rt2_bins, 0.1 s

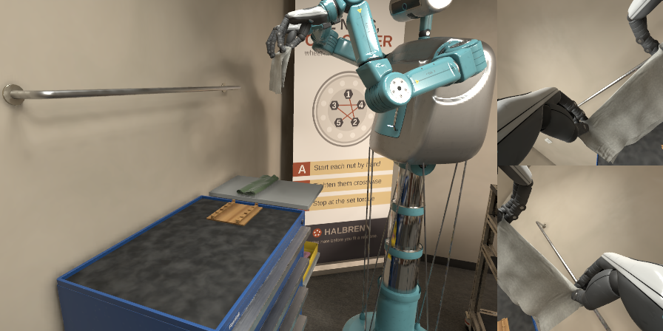R 563 38 1532, 42 3 -91, 90 7 42, 0, tips 13 41 123, 18 53 125, 5 53 125. L 561 240 1532, 42 -3 -91, -90 5 -42, 0, tips 15 -44 123, 22 -55 125, 4 -52 124. Base. Camera 730 1214 1439, -6 -97 -24, -100 6 -1

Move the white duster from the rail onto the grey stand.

0 128 128 128 128 128 128 254 128 128 128 128 128 128 128 128 128 128 128 128 128 128 128 255 128 128 128 128 128 128 128 128 128 122 108 132
